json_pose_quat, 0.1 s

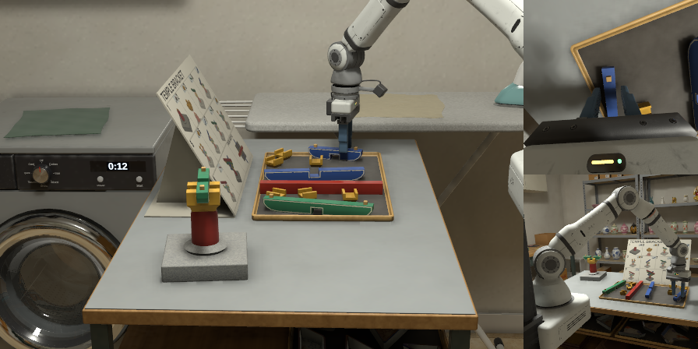R 497 -426 43, 0 0 -100, 23 97 0, 34. Base. Camera 534 1645 648, 8 -95 -31, -100 -8 -2
{"arm": {"position": [0.497, -0.426, 0.043], "rotation": [0.002, -0.117, -0.993, -0.001], "gripper": 0.034}, "base": [0.000, 0.000, 0.000]}

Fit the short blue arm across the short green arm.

{"arm": {"position": [0.497, -0.426, 0.037], "gripper": 0.014}}
